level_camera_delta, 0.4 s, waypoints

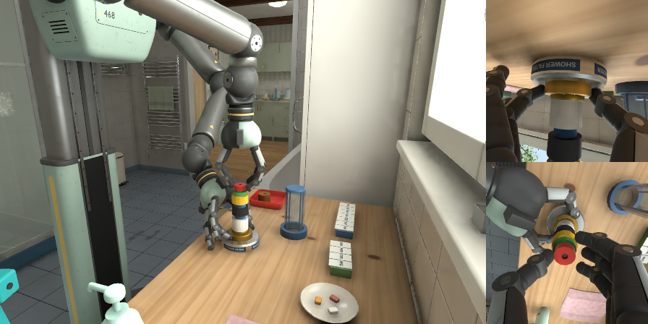R -5 223 665, 0 100 0, 100 0 -3, 34, tips 0 -26 146, 23 19 146, 0 26 147, -23 18 146. L -13 350 668, 52 63 -58, 74 0 67, 52, tips 0 37 144, 23 -78 145, 0 -33 146, -23 -78 145. Base. Camera 385, 0 25 97, 100 0 0

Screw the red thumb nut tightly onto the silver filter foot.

R501501498500400500505t500497499i500507501m500501500r500508501 L501503501501500500485t500468490i500500500m500545481r500500500 B500500500
